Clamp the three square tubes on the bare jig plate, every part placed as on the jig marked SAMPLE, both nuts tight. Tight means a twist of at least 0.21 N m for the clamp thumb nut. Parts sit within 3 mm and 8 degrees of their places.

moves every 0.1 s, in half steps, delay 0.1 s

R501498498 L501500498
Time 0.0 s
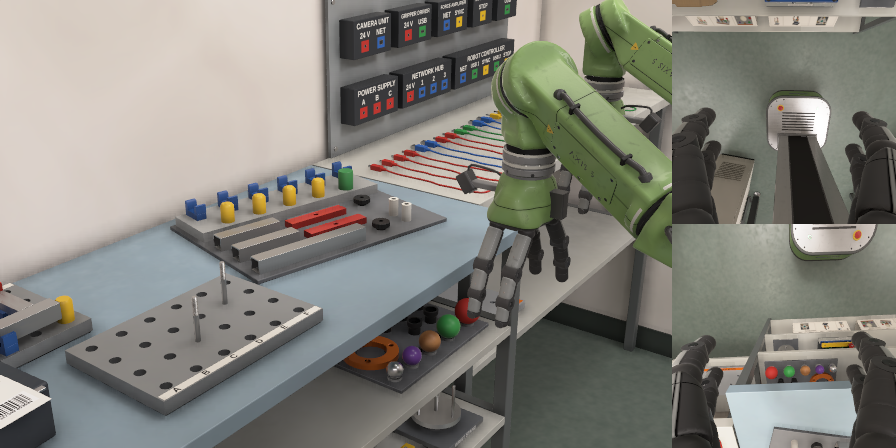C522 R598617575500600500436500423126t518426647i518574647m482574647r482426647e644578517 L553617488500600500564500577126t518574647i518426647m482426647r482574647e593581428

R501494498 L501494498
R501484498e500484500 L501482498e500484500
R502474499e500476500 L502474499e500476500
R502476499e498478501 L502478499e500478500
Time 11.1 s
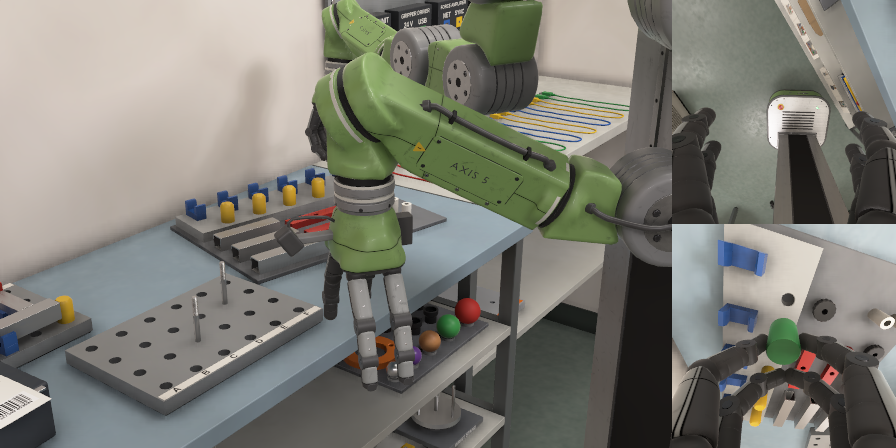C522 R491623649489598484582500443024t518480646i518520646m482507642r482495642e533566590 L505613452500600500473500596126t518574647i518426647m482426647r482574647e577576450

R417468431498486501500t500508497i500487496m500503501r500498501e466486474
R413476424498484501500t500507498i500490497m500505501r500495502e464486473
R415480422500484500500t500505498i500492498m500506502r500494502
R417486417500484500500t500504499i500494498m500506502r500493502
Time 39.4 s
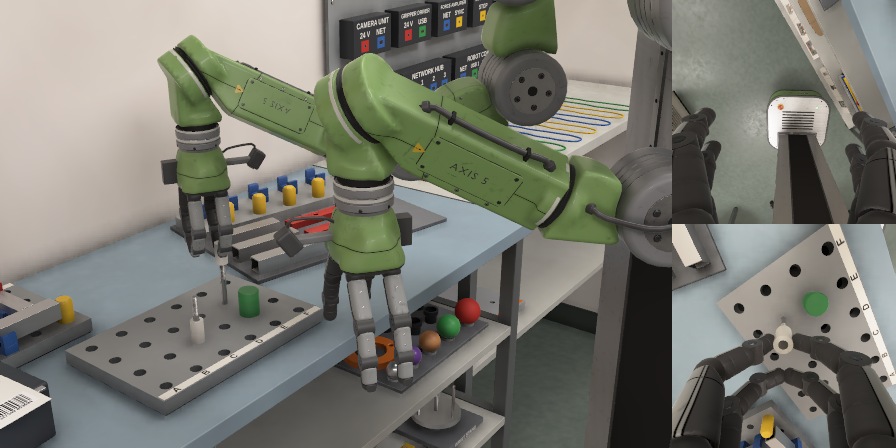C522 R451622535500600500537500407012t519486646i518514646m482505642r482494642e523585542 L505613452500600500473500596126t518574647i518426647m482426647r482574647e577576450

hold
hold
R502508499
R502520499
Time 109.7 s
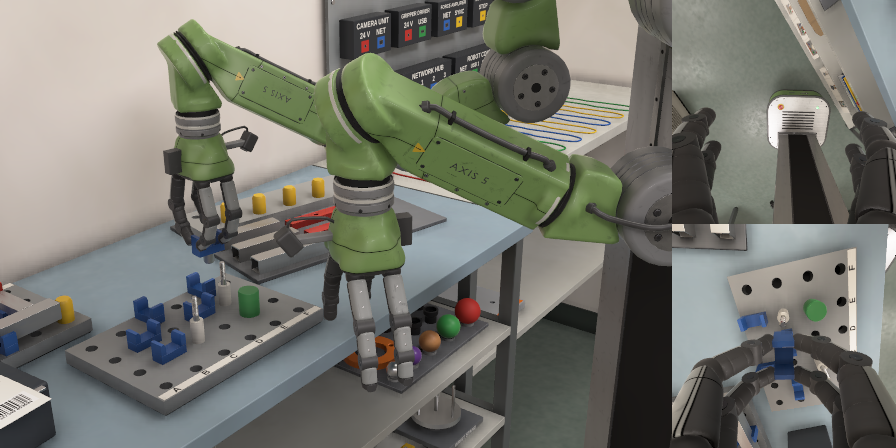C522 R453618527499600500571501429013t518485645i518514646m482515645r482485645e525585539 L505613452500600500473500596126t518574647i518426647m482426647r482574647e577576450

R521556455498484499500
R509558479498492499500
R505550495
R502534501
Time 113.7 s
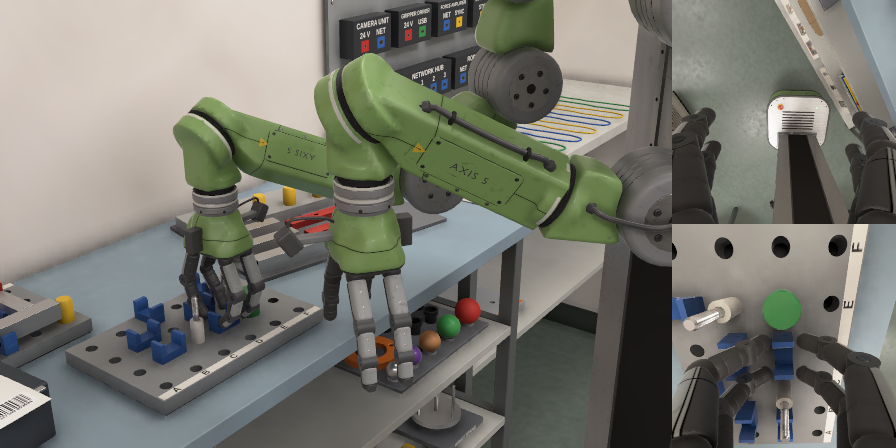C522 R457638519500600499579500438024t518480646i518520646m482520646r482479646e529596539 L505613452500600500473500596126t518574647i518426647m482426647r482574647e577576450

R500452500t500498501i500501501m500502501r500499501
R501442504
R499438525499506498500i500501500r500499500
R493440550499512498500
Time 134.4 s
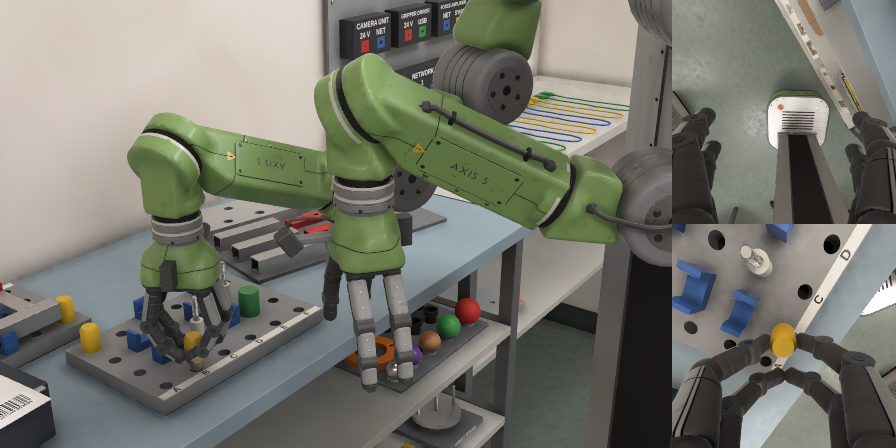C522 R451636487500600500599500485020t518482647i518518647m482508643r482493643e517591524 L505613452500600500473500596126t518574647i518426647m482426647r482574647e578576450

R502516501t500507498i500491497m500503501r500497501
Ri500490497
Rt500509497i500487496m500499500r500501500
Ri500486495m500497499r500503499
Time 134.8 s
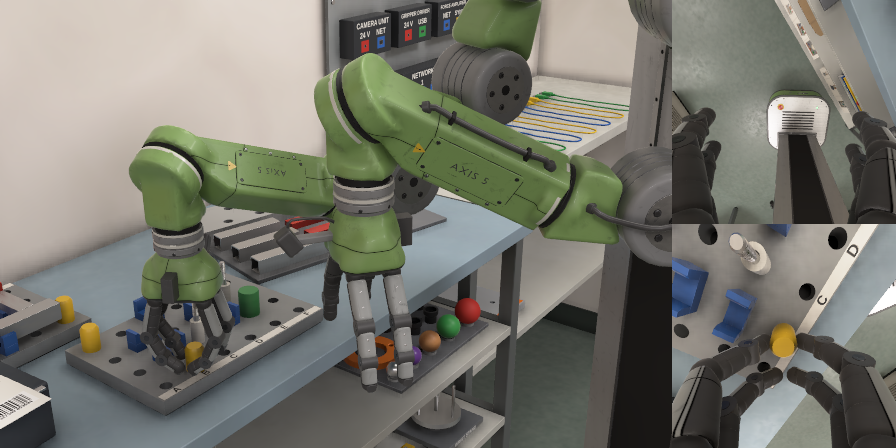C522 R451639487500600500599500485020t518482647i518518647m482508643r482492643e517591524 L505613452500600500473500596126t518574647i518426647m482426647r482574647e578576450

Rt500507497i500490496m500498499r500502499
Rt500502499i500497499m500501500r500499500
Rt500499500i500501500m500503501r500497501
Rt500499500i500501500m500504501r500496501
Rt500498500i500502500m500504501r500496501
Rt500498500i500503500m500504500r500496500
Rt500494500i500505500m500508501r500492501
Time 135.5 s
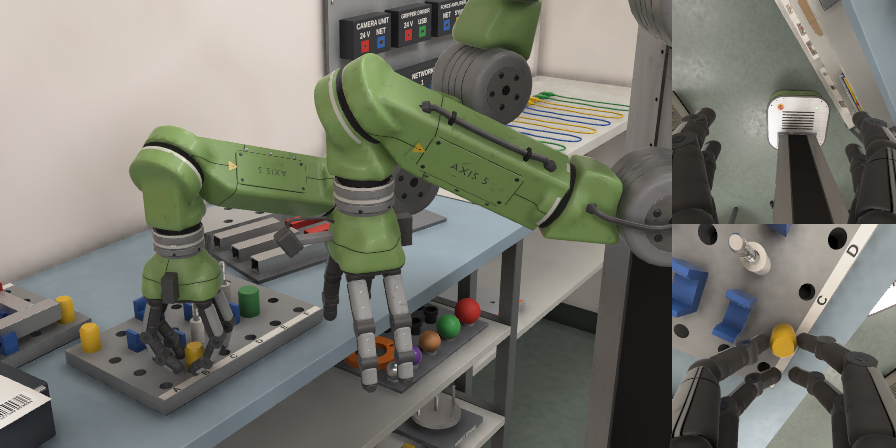C522 R451639487500600500599500485025t518479647i518520647m482513644r482488644e517591524 L505613452500600500473500596126t518574647i518426647m482426647r482574647e578576450

Ri500506500m500510502r500490502
Ri500504500m500510502r500490502
Rt500499500r500492502
Rm500504501
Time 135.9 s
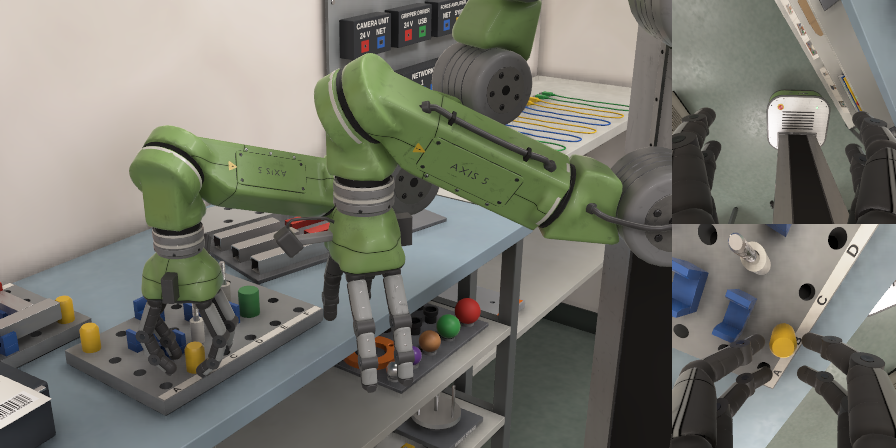C522 R451639487500600500599500485035t518474647i518525647m482523646r482478646e517591524 L505613452500600500473500596126t518574647i518426647m482426647r482574647e578576450

R502484501
R501468502
R501454502
R502444508500502500500r500499500
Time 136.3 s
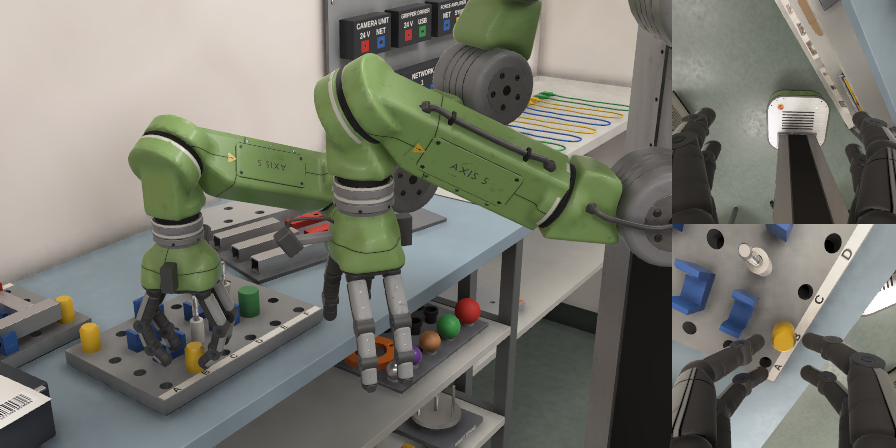C522 R451633487500600500599500485035t518474647i518526647m482525647r482475646e517589524 L505613452500600500473500596126t518574647i518426647m482426647r482574647e578576450

R507446533499508498500
R510456561499514498500
R511468586500520500500
R511478603502524499500
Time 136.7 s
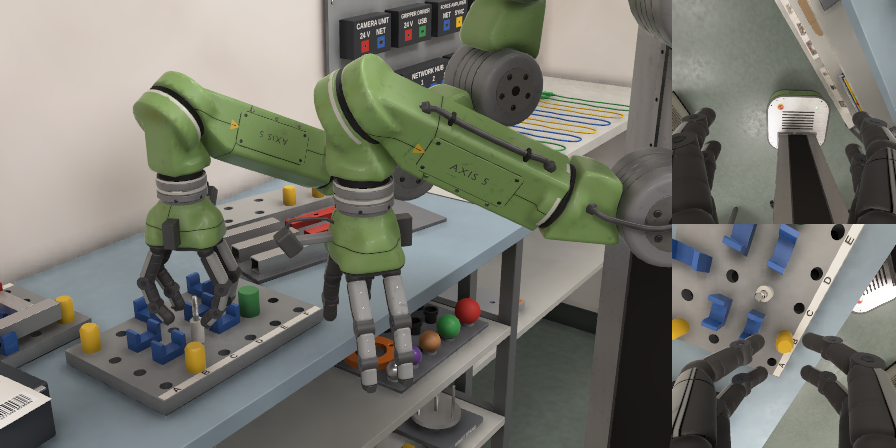C522 R452623499499600499597501476035t518474647i518526647m482525647r482475646e519587529 L505613452500600500473500596126t518574647i518426647m482426647r482574647e578576450

R514490612501528498500
R515496616501528498500
R515498616501528498500
R514500614502528499500
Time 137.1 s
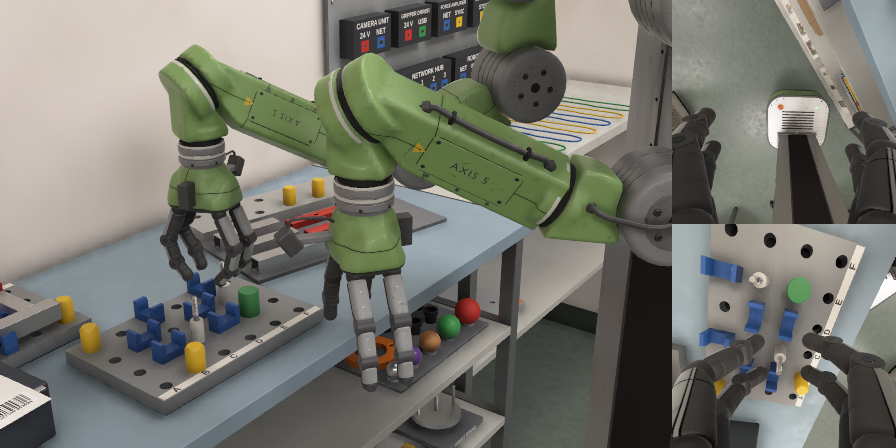C522 R455622523500600499590500457035t518474647i518526647m482525647r482475646e526587539 L505613452500600500473500596126t518574647i518426647m482426647r482574647e577576450

R515502616502530499500
R515502616502530499500
R515500616502528499500
R515500616502528499500
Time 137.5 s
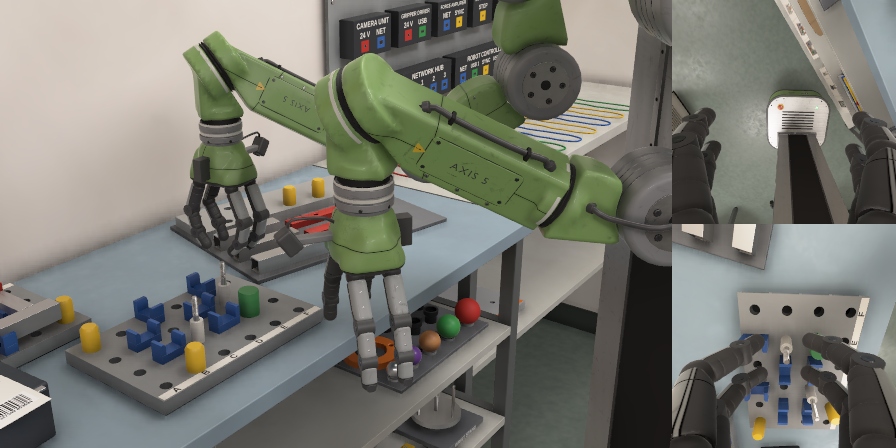C522 R458622547499600499579500438035t518474647i518526647m482525647r482475646e530587546 L505613452500600500473500596126t518574647i518426647m482426647r482574647e577576450

R515500616501528498500
R515500616501528498500
R515500616502530499500
R515500616502528501500
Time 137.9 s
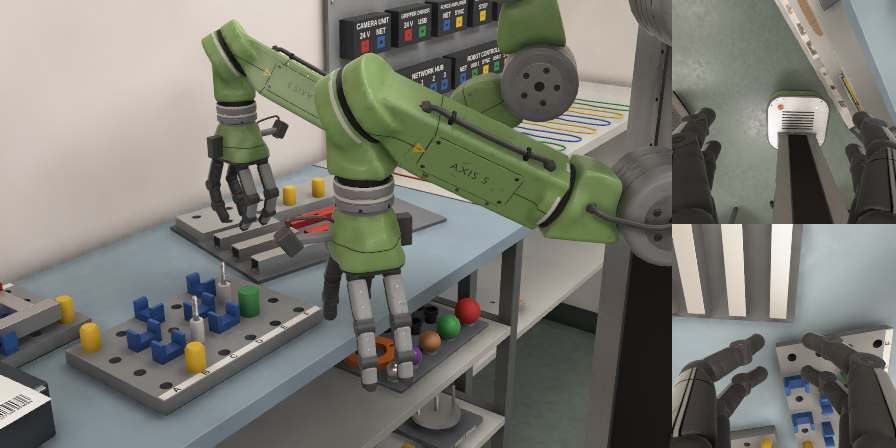C522 R461622572500600499564499423035t518474647i518526647m482525647r482475646e531586553 L505613452500600500473500596126t518574647i518426647m482426647r482574647e577576450

R517500616502528499500
R514498614502528499500
R514498614502528499500
R514498614502528499500
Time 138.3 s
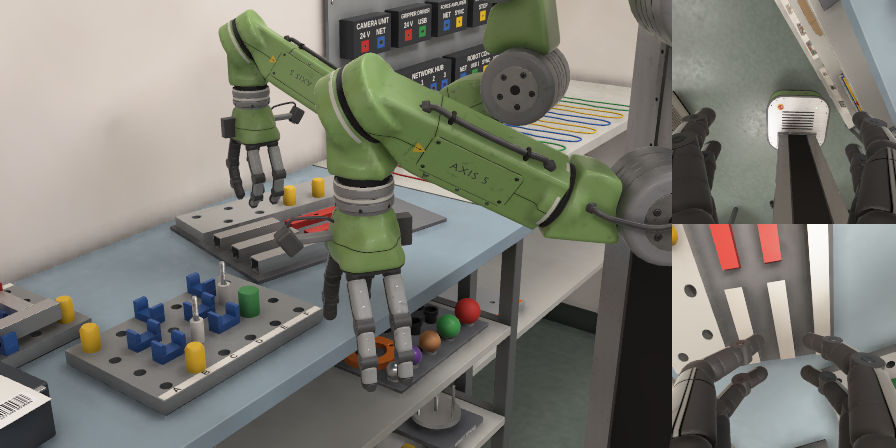C522 R464622597500600499547499412035t518474647i518526647m482525647r482475646e527586562 L505613452500600500473500596126t518574647i518426647m482426647r482574647e577576450

R516500614502528499500
R516502614502528501500
R515506610502528501500
R513512602502526501500
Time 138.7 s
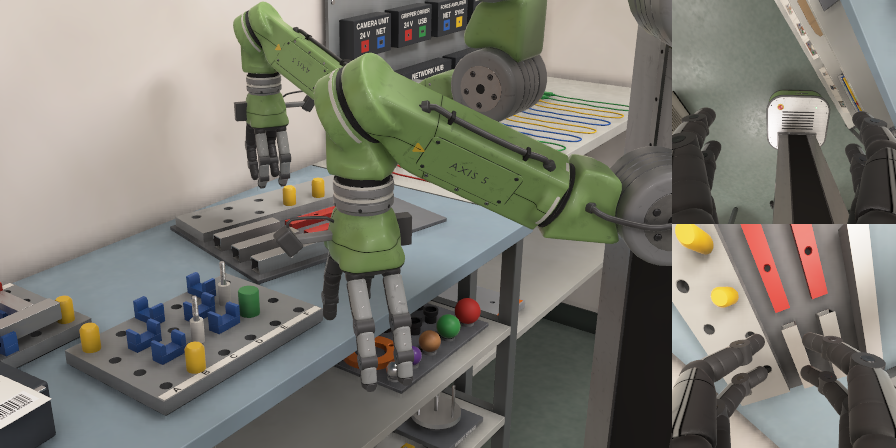C522 R467623621500600498527498404035t518474647i518526647m482525647r482475646e523584574 L505613452500600500473500596126t518574647i518426647m482426647r482574647e577576450

R511520586502522501500
R510526568502518501500
R507532542504512501500
R505534519
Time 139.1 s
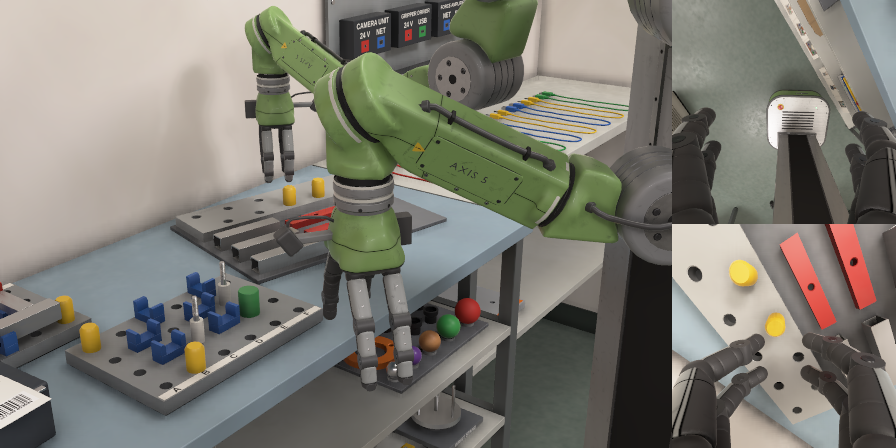C522 R469629636500600499515499401035t518474647i518526647m482525647r482474646e521585582 L505613452500600500473500596126t518574647i518426647m482426647r482574647e577576450

R504522505502502499500
hold
hold
R502500499501500502500
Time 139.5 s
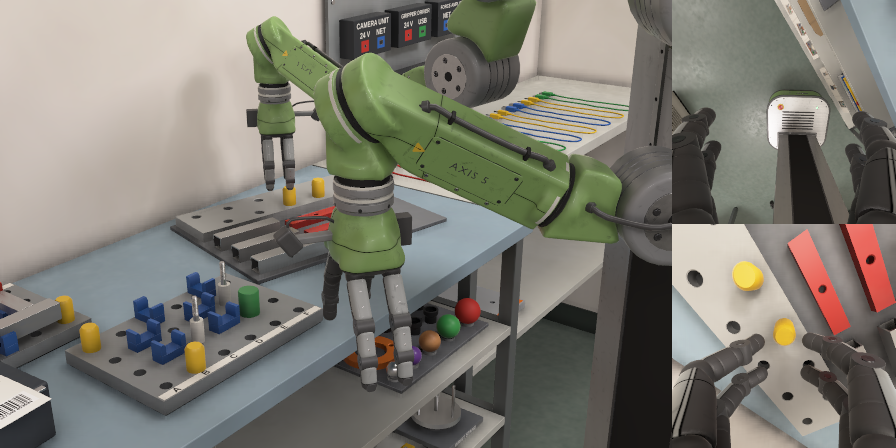C522 R469632637501600500514499401035t518474647i518526647m482525647r482474646e521586582 L505613452500600500473500596126t518574647i518426647m482426647r482574647e577576450

R502498499
hold
R503500497
R503508497
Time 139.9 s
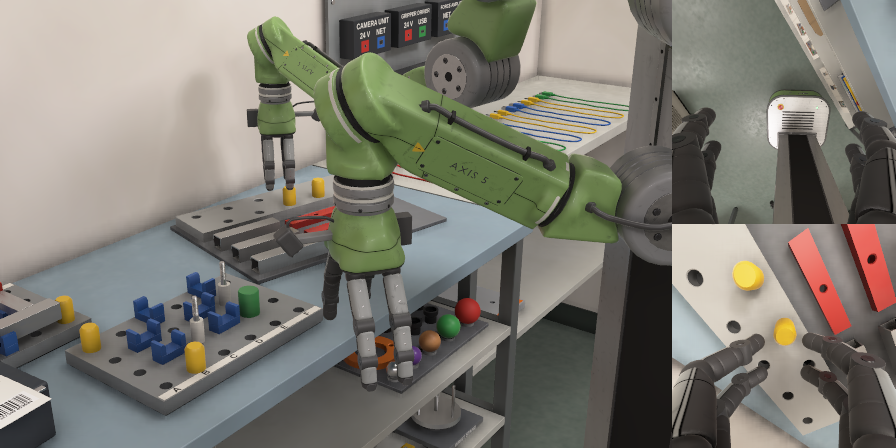C522 R469632637500600500514500401035t518474647i518526647m482525647r482474646e521586582 L505613452500600500473500596126t518574647i518426647m482426647r482574647e577576450

R501516496502500499500
R501520498
R501522498
R502518499
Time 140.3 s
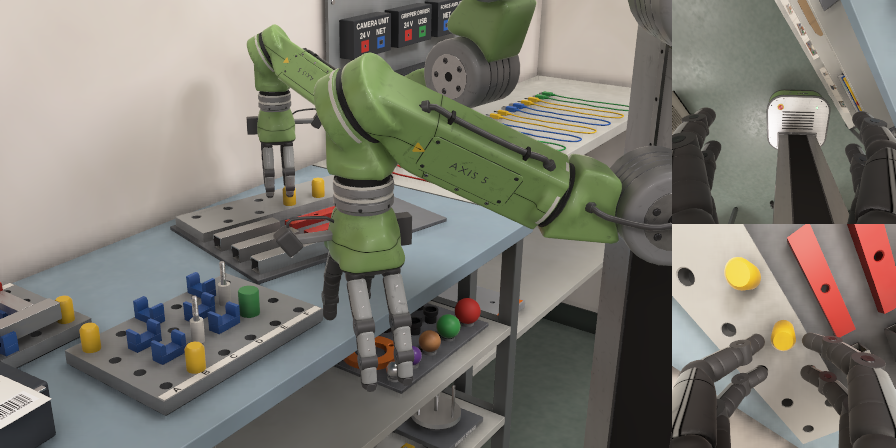C522 R469636637500600500514500401035t518474647i518526647m482525647r482474646e521588581 L505613452500600500473500596126t518574647i518426647m482426647r482574647e577576450

R502510499
R504504499
hold
hold
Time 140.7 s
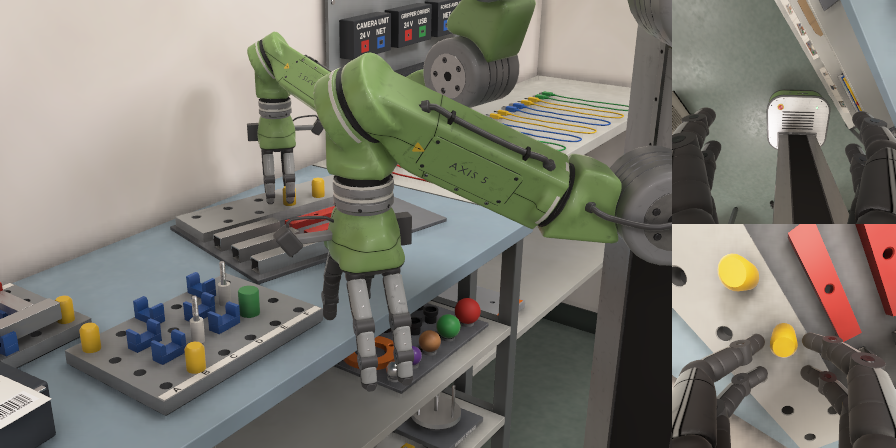C522 R469638637500600500514500401035t518474647i518526647m482525647r482474646e521589581 L505613452500600500473500596126t518574647i518426647m482426647r482574647e577576450

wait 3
R503498497
hold
R501496498
hold
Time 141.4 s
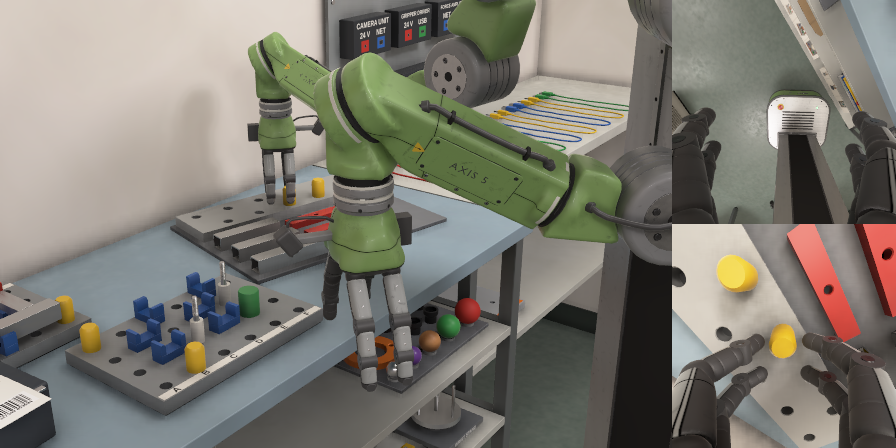C522 R469638637500600500514500401035t518474647i518526647m482525647r482474646e522589581 L505613452500600500473500596126t518574647i518426647m482426647r482574647e577576450

hold
Rt500504499i500496499m500497500r500502500
Rt500506499i500494499m500495500r500505500
Rt500505500
Rt500504500i500495500m500495500r500505500
Rt500504500i500496500m500495500r500505500
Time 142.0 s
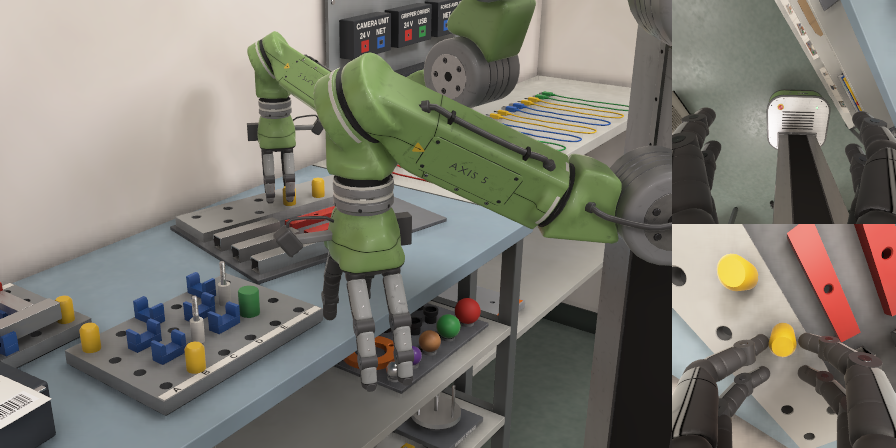C522 R469638637500600500514500401025t518479646i518521646m482520647r482479646e522589581 L505613452500600500473500596126t518574647i518426647m482426647r482574647e577576450

Rt500504500i500496500r500505500
Rt500511496i500484494m500484494r500516494
Rt500523489i500468483m500469483r500531484
R503496497t500527485i500462477m500466478r500533479
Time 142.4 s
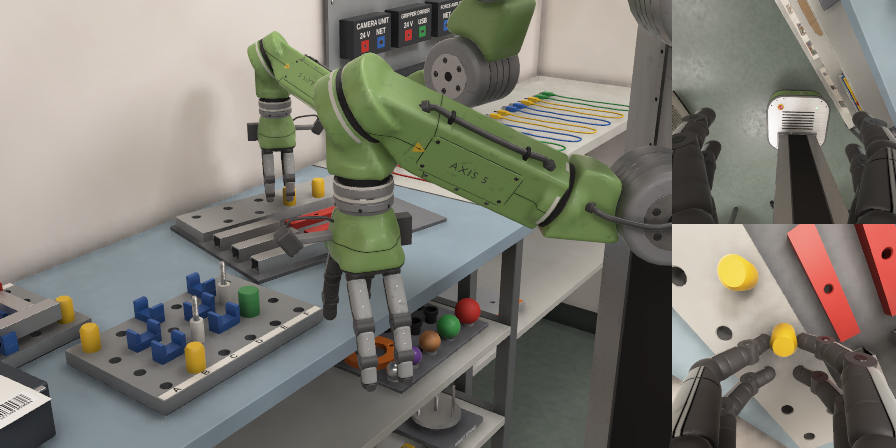C522 R469638637500600500514500401020t518482646i518518646m482510644r482489644e522589581 L505613452500600500473500596126t518574647i518426647m482426647r482574647e577576450

R503482497t500522489i500468483m500481489r500519489
R501466498t500522490i500469485m500483491r500517491
R502452493500498500500t500520492i500470486m500484493r500516493
R500444484500496500500m500484493r500515493
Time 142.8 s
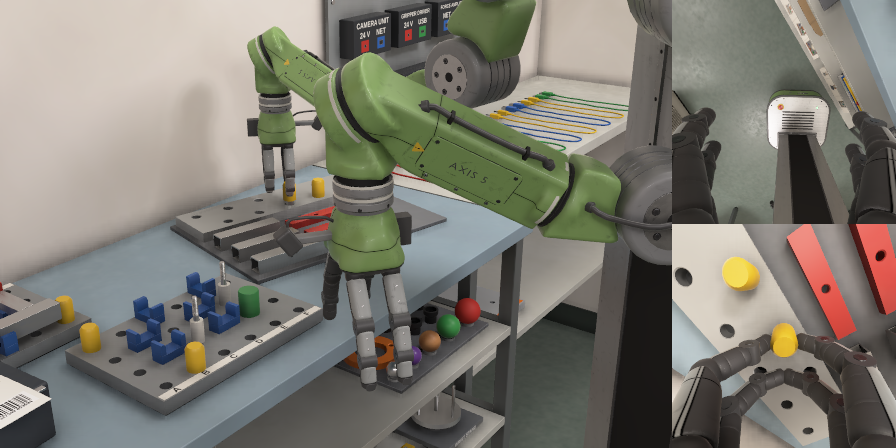C522 R469634636500600501514501401018t518484646i518518646m482505641r482494641e521587581 L505613452500600500473500596126t518574647i518426647m482426647r482574647e577576450

R495446458500488500500t500519492i500472487m500486493r500514493
R491456430498480499500t500517493i500476489m500489494r500511494
R487468408499474498500t500513495i500480492m500493497r500507497
R485480392500470500500t500511496i500483494m500496498r500504498
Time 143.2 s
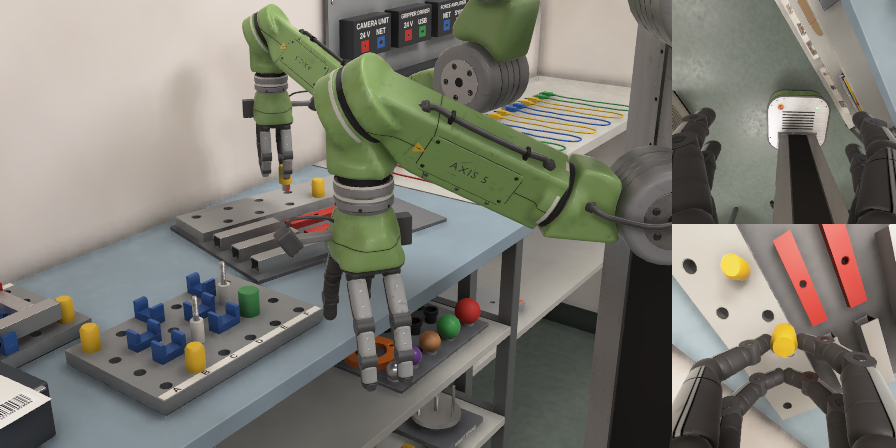C522 R468623626500600501524501403019t518483646i518518646m482505642r482494642e522585574 L505613452500600500473500596126t518574647i518426647m482426647r482574647e577576450

R486488381498468501500t500510496i500485495m500498499r500502499
R488494379498466499500t500509497i500487496m500499500r500501500
R488498379498464499500t500508497i500488496m500501500r500500501
R490500380498466499500i500488496
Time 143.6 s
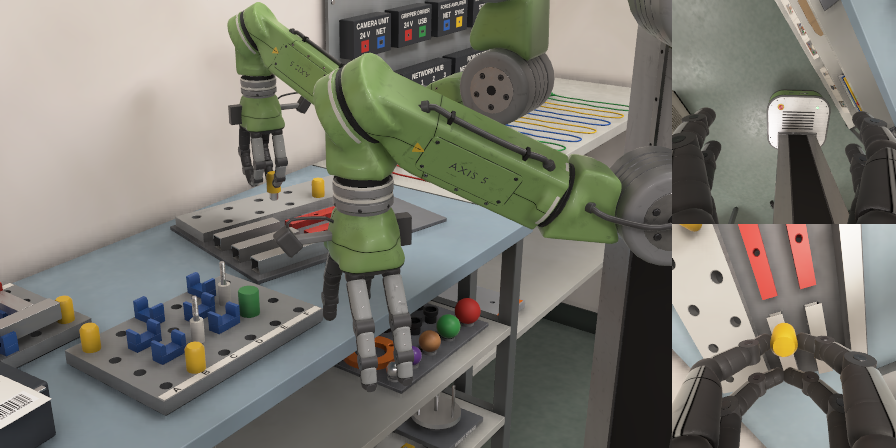C522 R464621601500600501547501412020t518483646i518518647m482506643r482493643e527586562 L505613452500600500473500596126t518574647i518426647m482426647r482574647e577576450

R492498380498466499500t500507497i500489496m500501500r500499500
R496498377498466501500t500506498i500490497m500501501
R498500378498464501500i500491497m500502501r500498500
R502500377498464501500t500508498i500488496m500499500r500501500
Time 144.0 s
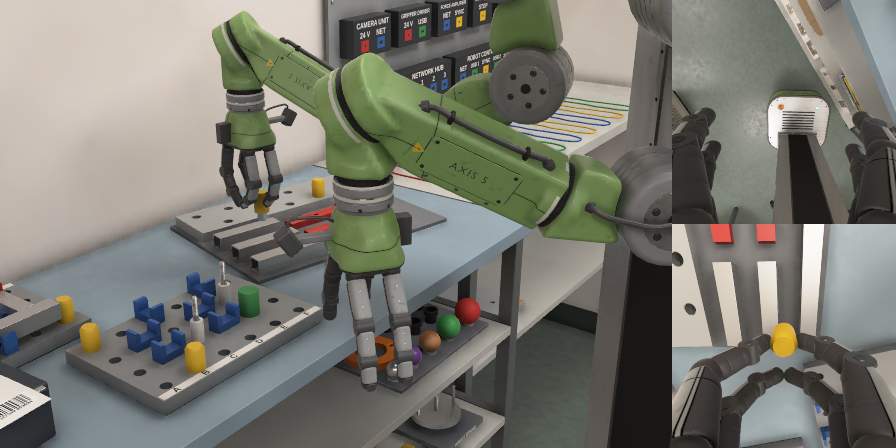C522 R462621576500600501567501426020t518482646i518518647m482508644r482492643e531587552 L505613452500600500473500596126t518574647i518426647m482426647r482574647e577576450

R504500377498466499500t500509497i500487496m500498499r500502499
R506500378498466499500m500497499
R509500380498466499500t500508498i500489497m500499500r500500499
R511498379498466501500t500506498i500491497m500502501r500498501
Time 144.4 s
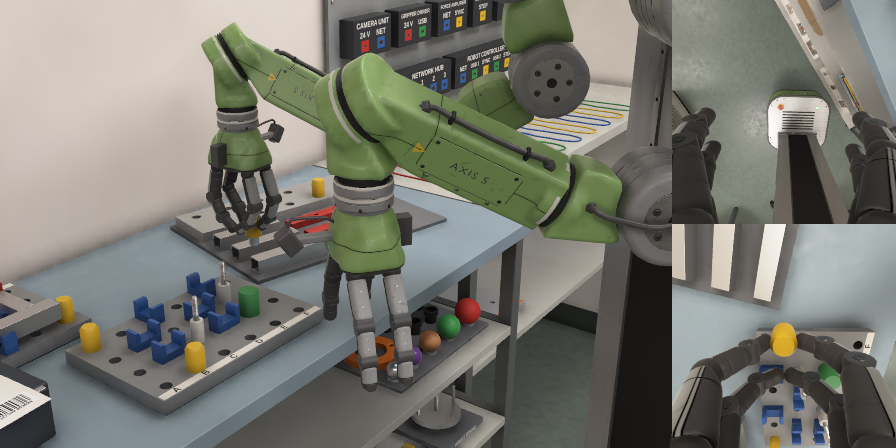C522 R462621550500600501584500445020t518482647i518518647m482507643r482492643e534586546 L505613452500600500473500596126t518574647i518426647m482426647r482574647e577576450

R515500380500466500500t500505498i500492497m500503501r500496501
R516504382500466500500t500504498i500494498m500505501r500495502
R517508386498466501500t500504499i500495499m500505502r500495502
R516516392498468499500t500505499i500493498m500502501r500499501
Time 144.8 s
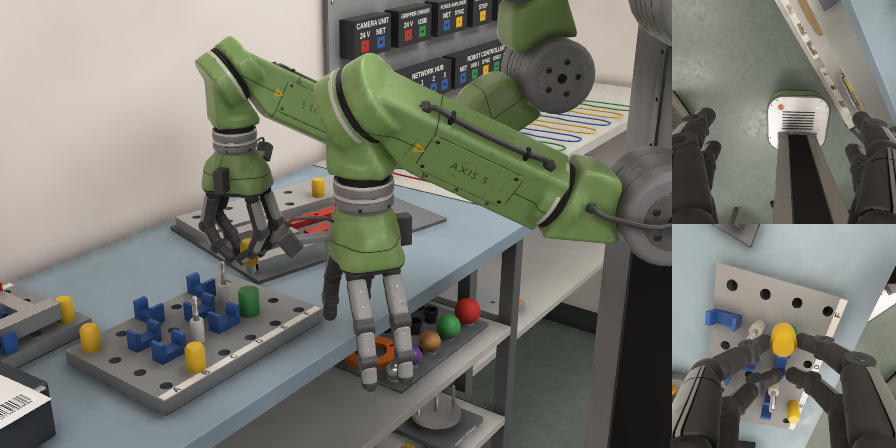C522 R464622524500600502595501468021t518482647i518518647m482510644r482488644e534587540 L505613452500600500473500596126t518574647i518426647m482426647r482574647e577576450

R513528411498476499500t500509497i500488496m500495498r500505498
R511538433498482501500t500510496i500485494m500492496r500508497
R508542462496488501500t500508497i500488496m500496498r500504498
R505538486t500506498i500491497m500501501r500499501
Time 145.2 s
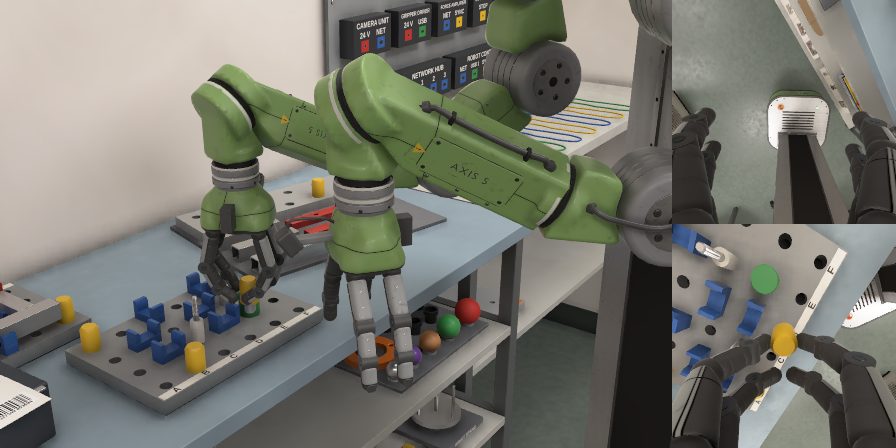C522 R467629507500600501599500484020t518483647i518518647m482507643r482492643e533592536 L505613452500600500473500596126t518574647i518426647m482426647r482574647e577576450

R502524499498500501500t500505499i500492498m500504502r500496502
Ri500493498
Rt500504498i500494498m500504501r500496501
Rt500503498i500495498m500504501r500496501
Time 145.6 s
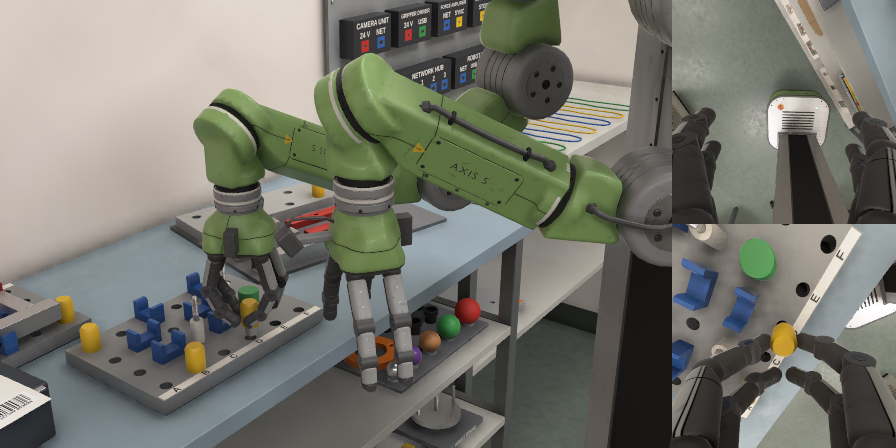C522 R467633506500600500599500485021t518482647i518518647m482510644r482489645e534595536 L505613452500600500473500596126t518574647i518426647m482426647r482574647e577576450

Rt500503499i500496499m500504501
Rt500504499i500494498m500501500r500499500
Rt500508497i500489496m500494498r500506498
Rt500513495i500482493m500488495r500512495
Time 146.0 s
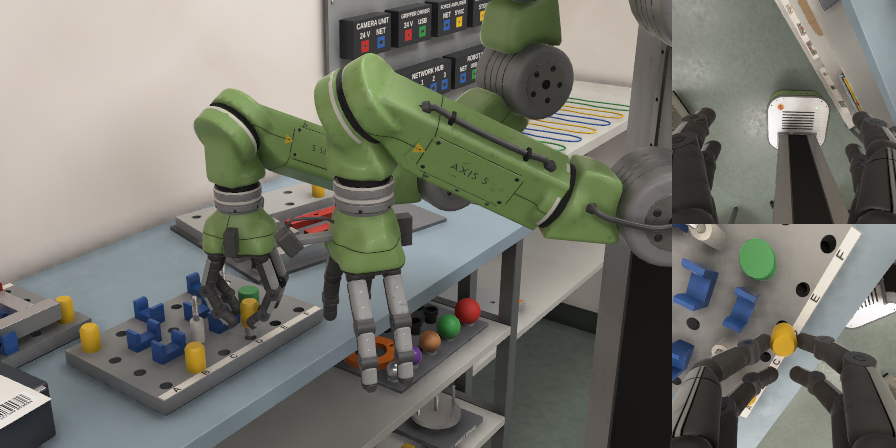C522 R467633506500600500599500485021t518482647i518519647m482513645r482486645e534595536 L505613452500600500473500596126t518574647i518426647m482426647r482574647e577576450

R502500501i500482493m500488495r500512495
hold
Rt500511496i500484494m500497499r500503499
Rt500509497i500487495m500499500r500501500
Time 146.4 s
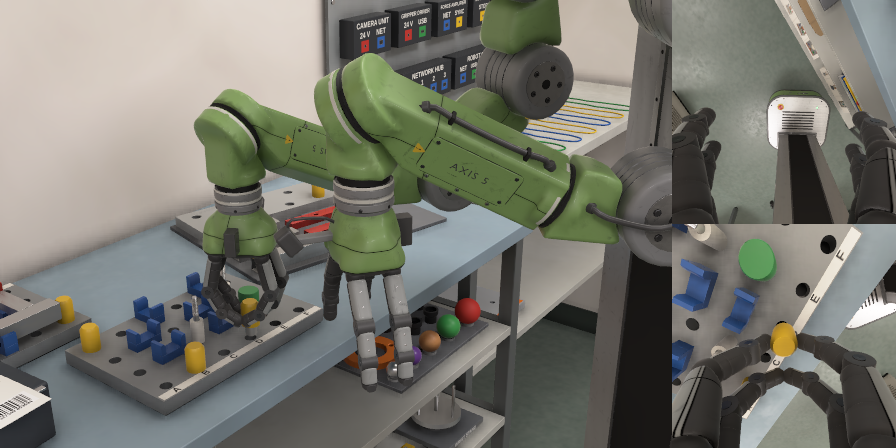C522 R467633506500600500599500485019t518483647i518518647m482506643r482493643e534595536 L505613452500600500473500596126t518574647i518426647m482426647r482574647e577576450

R501498502t500508498i500489497m500501501r500499501
R499500502t500507498i500490497m500502501r500498501
R499502502t500506498i500491497m500502501r500498501
Rt500505498i500492497m500504501r500496501e498496501
R500504500t500504498i500494498m500504501r500496501
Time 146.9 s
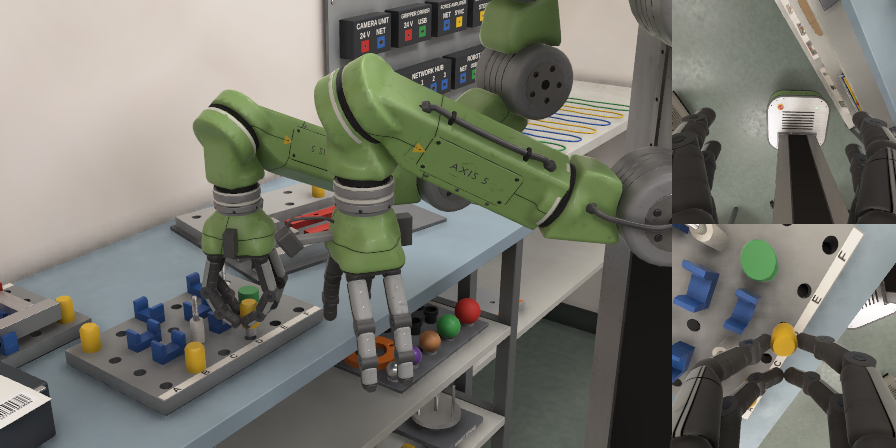C522 R466634507500600500599500485020t518482647i518518647m482508644r482491644e534595536 L505613452500600500473500596126t518574647i518426647m482426647r482574647e577576450

R502508499t500504499i500495499m500505502r500495502
R502514501i500494498m500502501r500498501
R502522501t500508498i500489497m500496499r500504499
R502522501t500509497i500487496m500494498r500506498
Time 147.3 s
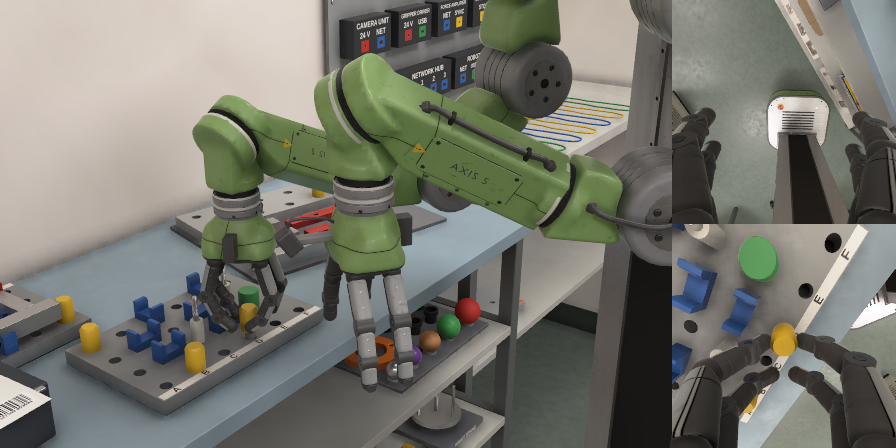C522 R466636507500600500599500485021t518482647i518519647m482512645r482487645e534596536 L505613452500600500473500596126t518574647i518426647m482426647r482574647e577576450

Rt500507497i500489496m500496498r500504498
Rt500505498i500492497m500501500r500499500
Rt500504499i500493498m500504502r500496502
Rt500504499i500495498m500505502r500495502
